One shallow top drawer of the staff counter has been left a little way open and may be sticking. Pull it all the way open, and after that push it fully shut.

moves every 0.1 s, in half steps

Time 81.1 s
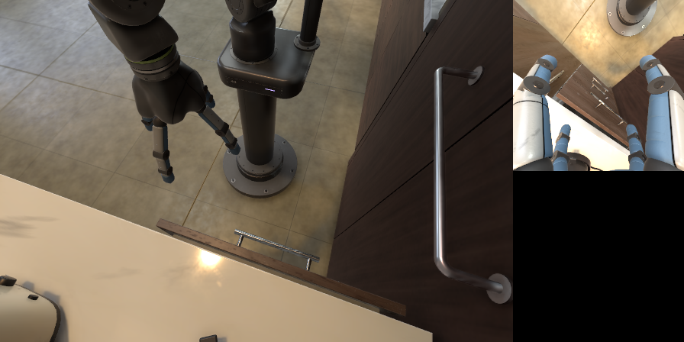C562 R468588314500600500595500468150t500414647i586500647m500586647r414500647e530540380

hold
R500502500498500498500t500506500i494500500m500494500r506500500
R502506498497498495500t500512500i489500500m500489500r511500500
R508516499489496490500i489500500m500489500r511500500
R513526496484494485500t500509499i490500499m500490499r510500499
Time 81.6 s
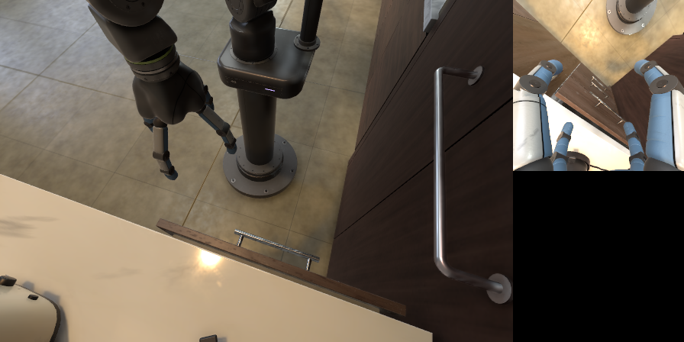C562 R468589314502600498595497469135t500424647i576500647m500576647r424500647e530539380

R521536495478494476500t500506500i489500500m500489500r511500500
R528544492473494469500t500506500i489500500m500489500r511500500
R536548492467494466500t500506500i488500500m500488500r512500500
R540550490465496464500t500506500i489500500m500489500r511500500
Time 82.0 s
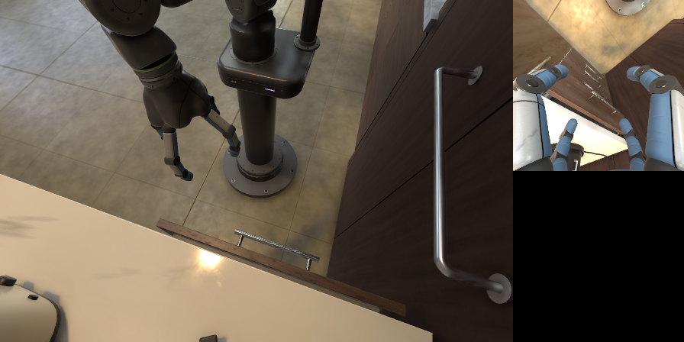C562 R473595312517597485594480474115t500432647i563500647m500563647r437500647e529536384

R542550491463498465500t500507500i489500500m500489500r511500500
R544548489463502465500t500508500i488500500m500488500r512500500
R549546488461506467500t500509500i488500500m500488500r512500500
R549546488461510467500t500509500i488500500m500488500r512500500
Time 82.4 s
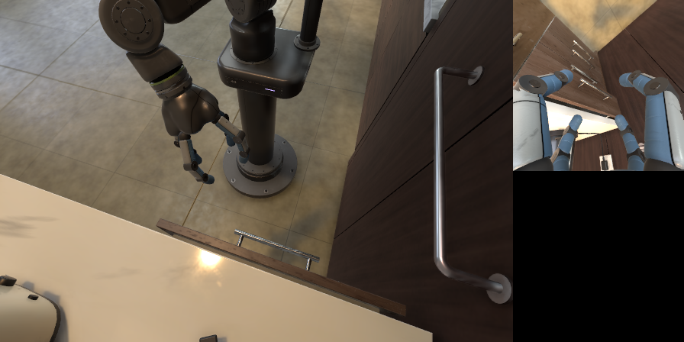C562 R480602310535588467588457480093t500441647i550500647m500550647r450500647e528531388

R551544486461514469500t500509500i488500500m500488500r512500500
R553544487460516471500t500510500i488500500m500488500r512500500
R553542485460520473500t500512500i487500500m500487500r513500500
R553540485462524475500t500512500i494500500m500494500r506500500
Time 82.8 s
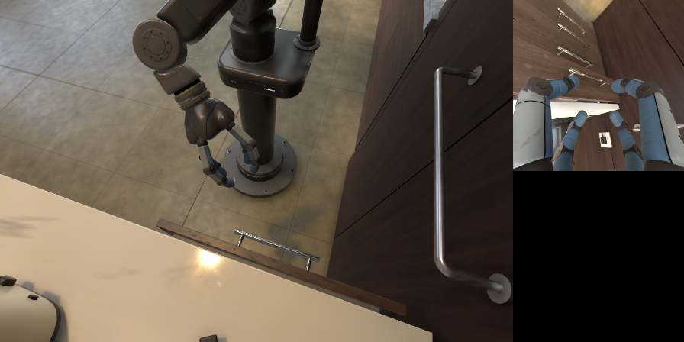C562 R489609307545571446578439485067t500453647i536500647m500536647r464500647e528528392

R556540483463526478500t500512500i494500500m500494500r506500500
R556540483463530482500t500512500
R558542481466534484500t500503499i492500498m500492498r508500498
R560542480468538487500t500510496i482500493m500482493r518500493
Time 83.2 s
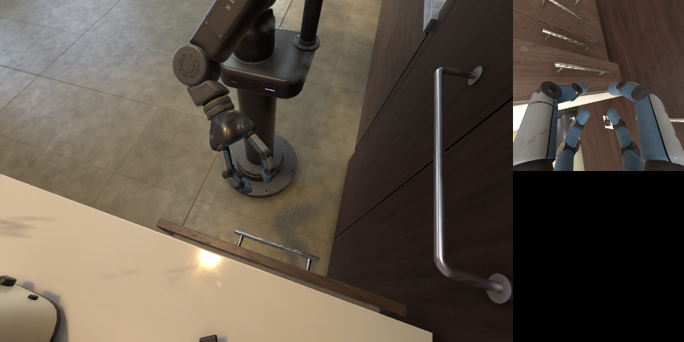C562 R498615304543553427568428487047t500467647i530500647m500530647r470500647e530527394

R561542474475542490500t500501500i499500500m500499500r501500500
R562542470483546493500t500508499i494500498m500494498r506500498
R558540467496548497500t500498502i509500503m500509503r491500503
R552538466508548501500t500500501
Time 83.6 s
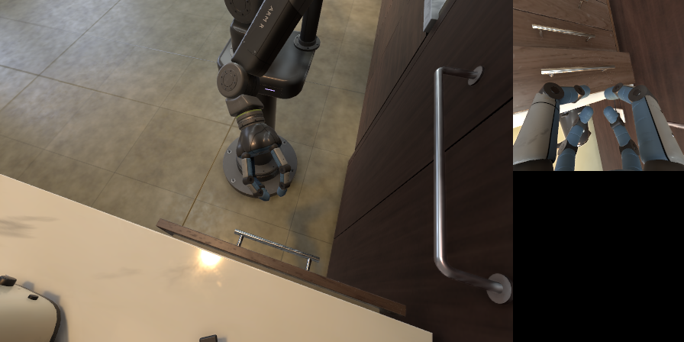C562 R507621299526543414561424480035t500472645i523500644m500523644r477500644e539531398

R542530468517542505500i507500502m500507502r493500502
R531524473521536506500
R520516477521528506500
R511510484517520505500
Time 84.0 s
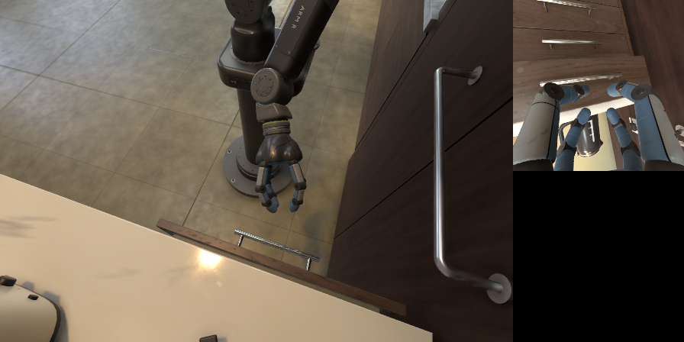C562 R512626294507552415557428461044t500470647i530500646m500530646r470500646e544531405

R504504490512514504500
hold
hold
hold
